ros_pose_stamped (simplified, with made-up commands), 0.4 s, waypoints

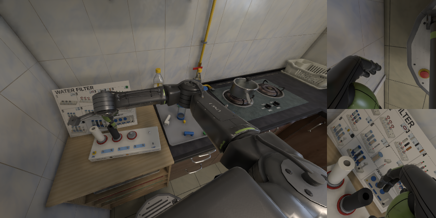R 511 56 1013, 2 -5 -100, 98 21 1, 53, tips 15 13 124, 24 80 125, 7 81 125, -10 40 66, -21 39 60. L 28 258 487, -76 -24 -61, -39 -59 71, 96, tips 15 12 123, 21 -106 124, 4 -106 125, -13 -107 122, -28 -104 102. Base. Head -25 45. Camera 96 -31 1443, 64 -30 -71, -42 -91 0
right_pose: {position: {x: 0.5113, y: 0.0556, z: 1.0132}, orientation: {x: 0.626, y: 0.779, z: -0.014, w: 0.024}}
right_gripper: {position: 0.0529}
right_thumb: {thumb_x: 0.0148, thumb_y: 0.0126, thumb_z: 0.1240}
right_index: {index_x: 0.0237, index_y: 0.0804, index_z: 0.1251}
right_middle: {middle_x: 0.0066, middle_y: 0.0808, middle_z: 0.1253}
right_ring: {ring_x: -0.0098, ring_y: 0.0402, ring_z: 0.0657}
right_little: {little_x: -0.0214, little_y: 0.0393, little_z: 0.0598}
left_pose: {position: {x: 0.0277, y: 0.2577, z: 0.4865}, orientation: {x: 0.824, y: -0.352, z: -0.337, w: 0.289}}
left_gripper: {position: 0.0960}
left_thumb: {thumb_x: 0.0150, thumb_y: 0.0121, thumb_z: 0.1231}
left_index: {index_x: 0.0211, index_y: -0.1057, index_z: 0.1242}
left_middle: {middle_x: 0.0040, middle_y: -0.1062, middle_z: 0.1253}
left_ring: {ring_x: -0.0125, ring_y: -0.1069, ring_z: 0.1215}
left_little: {little_x: -0.0281, little_y: -0.1044, little_z: 0.1022}
base: {forward: 0.0000, left: 0.0000, turn_left: 0.000}
head: {pan: -0.436, tilt: 0.785}

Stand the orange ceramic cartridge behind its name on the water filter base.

right_pose: {position: {x: 0.4920, y: -0.0893, z: 1.0148}, orientation: {x: 0.527, y: 0.850, z: -0.008, w: 0.016}}
right_gripper: {position: 0.0528}
right_thumb: {thumb_x: 0.0149, thumb_y: 0.0135, thumb_z: 0.1240}
right_index: {index_x: 0.0236, index_y: 0.0803, index_z: 0.1250}
right_middle: {middle_x: 0.0065, middle_y: 0.0814, middle_z: 0.1252}
right_ring: {ring_x: -0.0099, ring_y: 0.0403, ring_z: 0.0654}
right_little: {little_x: -0.0212, little_y: 0.0393, little_z: 0.0598}
left_pose: {position: {x: 0.0280, y: 0.2572, z: 0.4868}, orientation: {x: 0.825, y: -0.352, z: -0.337, w: 0.288}}
base: {forward: 0.0001, left: -0.0001, turn_left: 0.000}
head: {pan: -0.434, tilt: 0.785}
